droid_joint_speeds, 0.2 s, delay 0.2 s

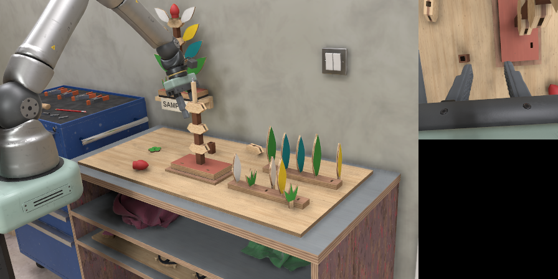R joints -6 39 -4 96 -23 49 -72, 590 -46 171, 0 -35 -94, -100 -1 0, 44. Torso joints 558. Base. Camera -467 -1065 593, 70 63 -33, 65 -76 -8

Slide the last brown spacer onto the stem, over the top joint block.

[0.51, 0.47, 0.39, -0.50, 0.39, -0.02, -0.54, 0.60, 0.000, 0.000, 0.000, 0.00]
